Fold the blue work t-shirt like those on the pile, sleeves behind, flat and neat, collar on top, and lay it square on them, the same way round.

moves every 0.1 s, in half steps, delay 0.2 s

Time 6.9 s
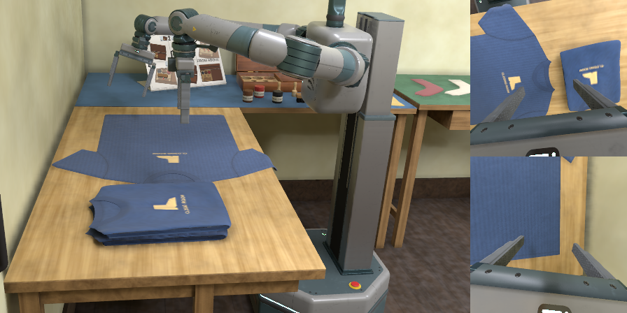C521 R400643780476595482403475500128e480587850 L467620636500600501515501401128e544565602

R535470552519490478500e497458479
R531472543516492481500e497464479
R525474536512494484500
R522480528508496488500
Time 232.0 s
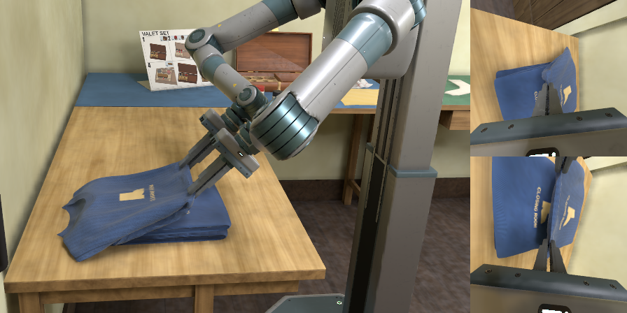C521 R470650606431571485430430486007e480578689 L479649564431571485431429485004e525577493

R556538513 L556538513
R554538512 L554538512
R551534513 L550534512
R543530511 L544530509
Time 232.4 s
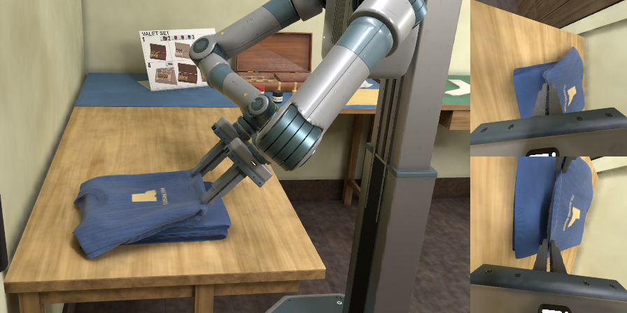C521 R479656608431571485431430486007e483584688 L488656566431571485431429485004e528583495

R535524510e514522493 L536524508e508522511
R527518508 L528516506
R518510504 L517510506
R510504502
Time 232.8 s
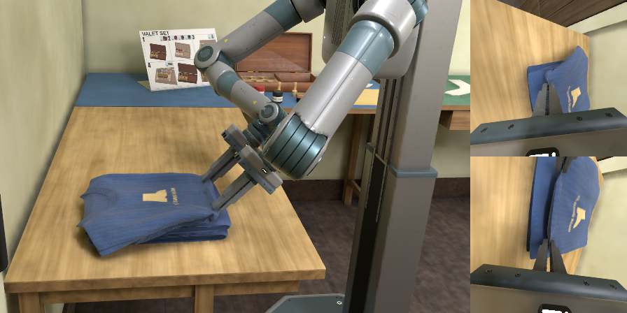C521 R485661610431571485431429486007e487590688 L494661567431570485431429485004e532588497

hold
hold
hold
hold
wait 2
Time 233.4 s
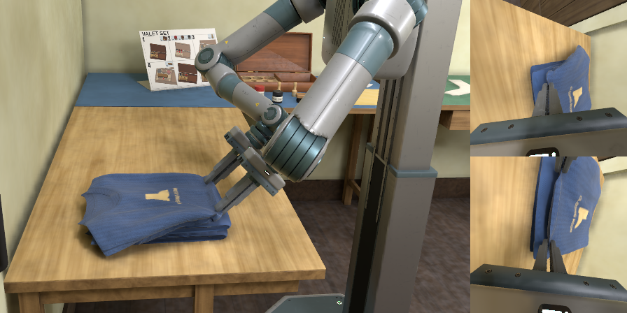C521 R487662610431571485431429486007e488591687 L496662567431571485431429485004e532589498

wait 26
L504498502498500504500
R502498501 L504498502498500508500
R502496501 L502498501498500514500
R504494502 L502498501495500520500
R504492502 L502498501495500524500e526534514
R501492503 L504498502493500530500e542544513
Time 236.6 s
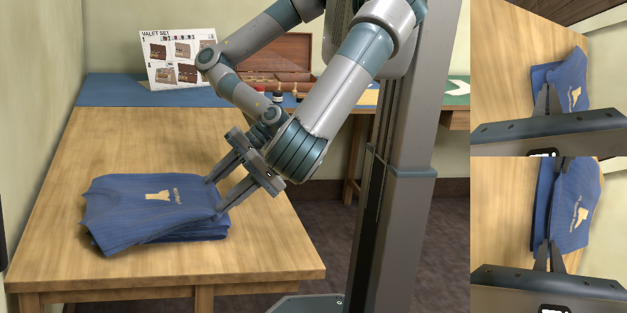C521 R487662610431571485431429486007e488591687 L496662567427567485434426486004e532591498

R501490503 L503496499494498532500e557550511
L504496500493500534500e561552511
R502492501 L503496499494500532500e555546510
R502492501 L502496501494500528500e546538510
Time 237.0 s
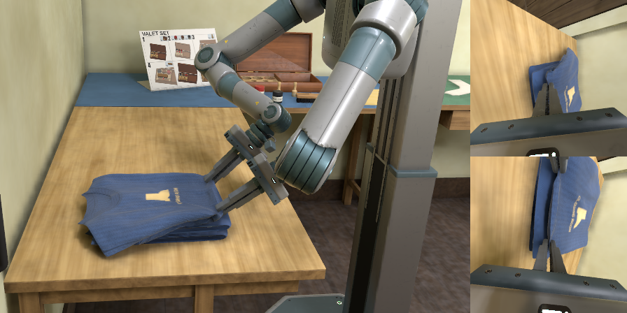C521 R487661610431571485431430486007e487591687 L496662567418554482447416489004e538597500

L502496501496500522500
R502494501 L504496502496500518500e532522508
hold
hold
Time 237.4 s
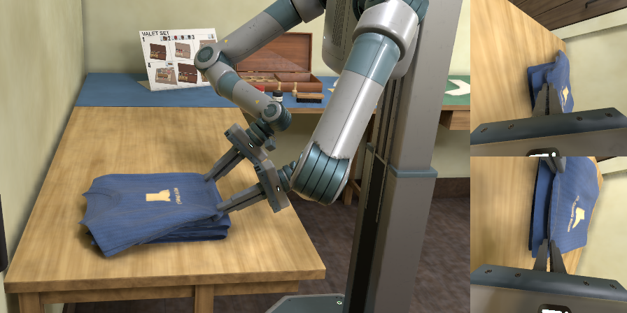C521 R487660610431571485431430486007e487590687 L496661567411541481460409491004e546604502

hold
hold
hold
L499492502500500500510e506500496
L496486500500500500519e512500492
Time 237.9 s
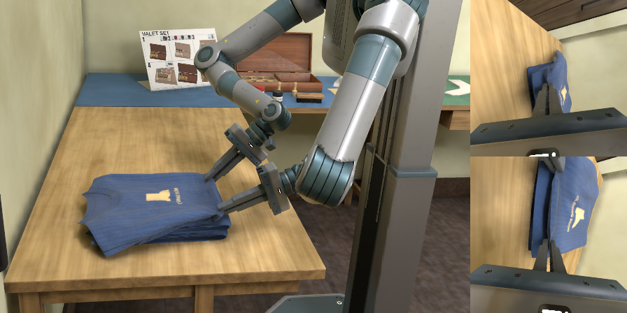C521 R487659610431571485431430486007e487590687 L496661567409538481463407492004e549605502

L494482499
R501498503 L494484499500500500518
R501496503 L492480498
L489488499
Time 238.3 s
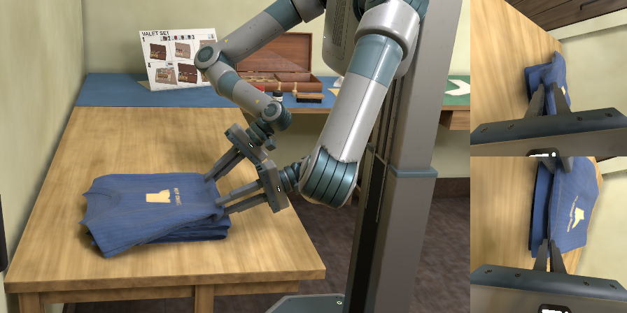C521 R487659610431571485431430486007e487590687 L495659567409537481464407492034e550605502

L485488500
R502496501 L483492499
L483496499
L482498501
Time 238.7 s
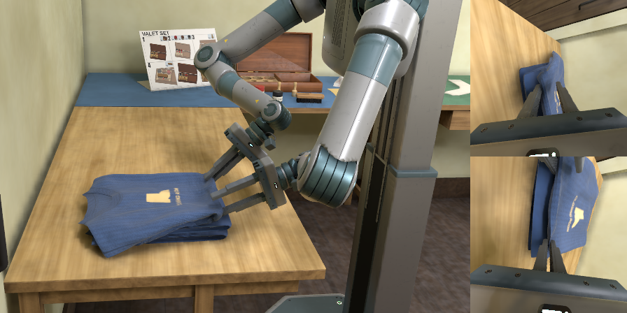C521 R487659610431571485430430486007e487590687 L493657567409538481463407492041e550604501

R502496501 L480498500
L480498500
L480498500
L482500501
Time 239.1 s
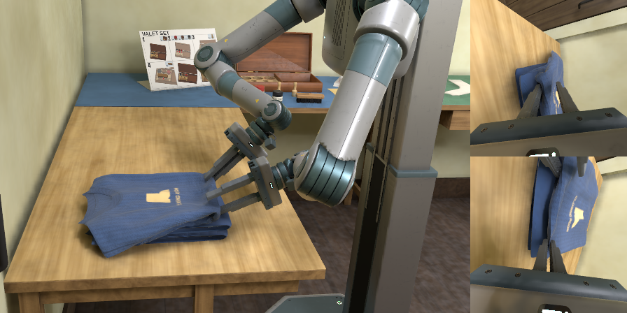C521 R487659610431571485431430486007e487590687 L490657567409538481463407492041e549604500

R504496502 L482500501
L482502501e483494503
L480502500
L480502500
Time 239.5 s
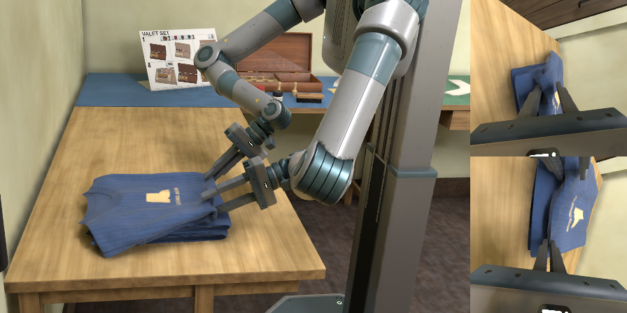C521 R487659610431571485430430486007e487590687 L487657566409538481463407492041e547603500

R501496503 L482500501
L481502502
L479502501
L479504501
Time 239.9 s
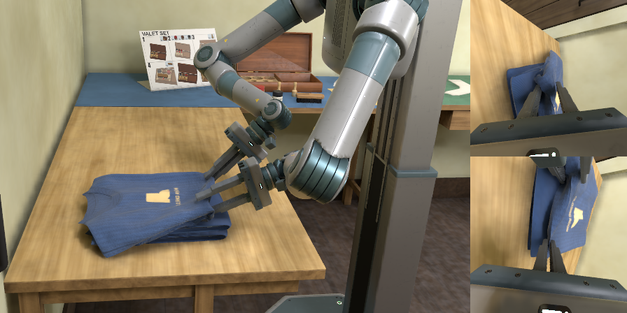C521 R487658610431571485431430486007e487590687 L483658566409538481463407492040e545602501

L479504501
R502496501 L480504500
L480506500
L480506500
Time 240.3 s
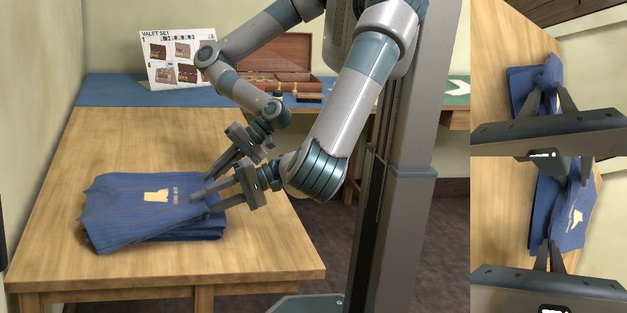C521 R487658610431571485431430486007e487590687 L480658566409537481463407492040e544602501

hold
hold
hold
hold
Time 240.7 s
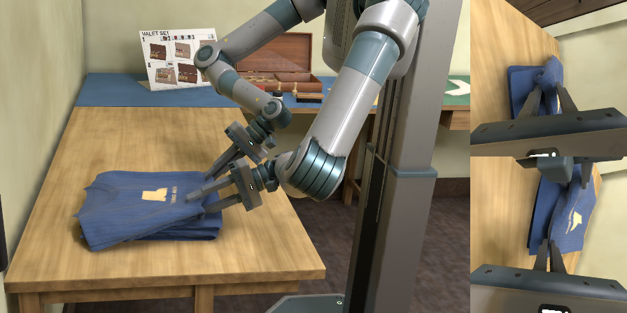C521 R487658610431571485431430486007e487590687 L478659566409537481463407492040e543601501

hold
L496502500500500500497
L496498500
L497494501
L500492500499500502497
L500490500
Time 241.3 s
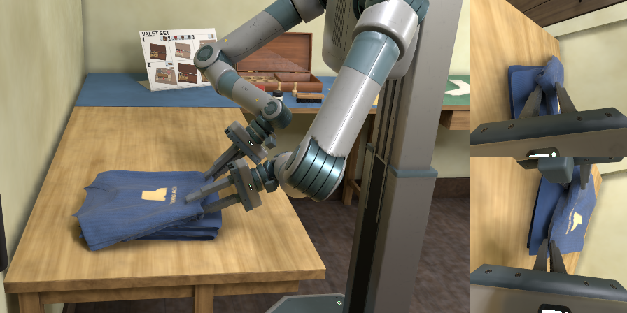C521 R487658610431571485430430486007e487590687 L477659566409538481463407492036e543601501

L500490500499500502490
L500492500500500500500
L497496501500500500490
L496498500500500500490
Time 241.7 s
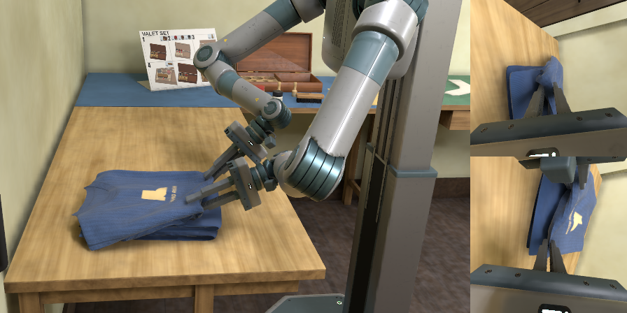C521 R487658610431571485430430486007e487590687 L477658566409537481464407492023e543601501

L496500500500500500493
L496498500500500500493
hold
L500498500
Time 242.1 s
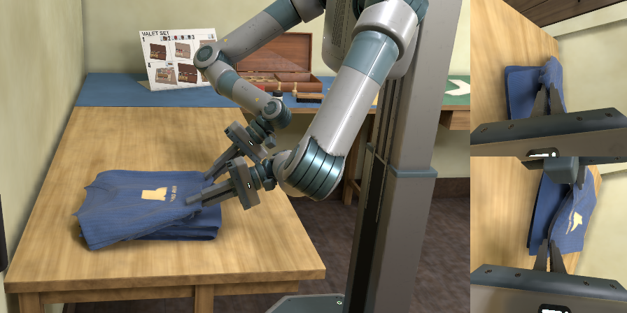C521 R487658610431571485431430486007e487590687 L476658566409537481463407492008e542601501

hold
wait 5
R501492503500504500500 L505496503499502497500e491490496
R498486504500508500500 L509492504501506494500
R495476502500512500500 L510486507501512487500
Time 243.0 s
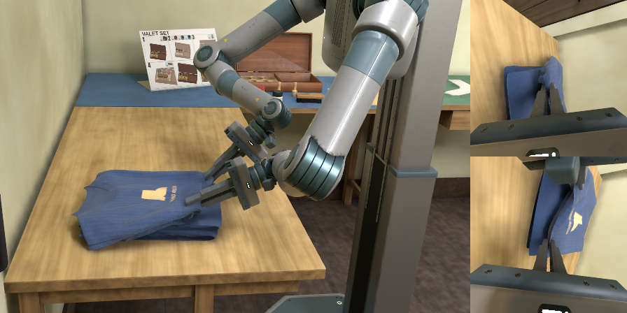C521 R487658610431571485431430486007e487590687 L476658566409538481463407492008e542600501

R490468502502516501500 L511480510502518481500
R485456500501522503500 L509472509503524475500
R478450501502526501500 L507466508503526470500
R469444501500520500500 L499460506503520470500
